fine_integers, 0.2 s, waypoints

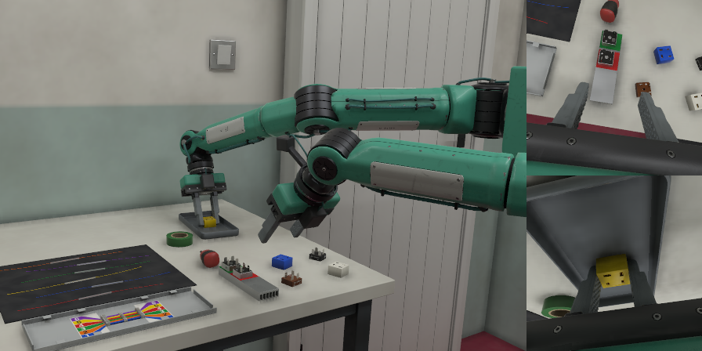R 569 -691 19, 5 45 -89, -99 12 0, 32. L 657 -235 127, 2 -64 -76, -100 -3 0, 60. Camera 1206 557 427, -53 -82 -20, -84 53 3
56857,-69102,1925,-18299,20651,4384,3155,65697,-23486,12731,18419,-17955,6734,5965

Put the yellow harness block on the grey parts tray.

56903,-69098,1927,-18303,20661,4394,4359,65696,-23482,12749,18421,-17952,6727,5965
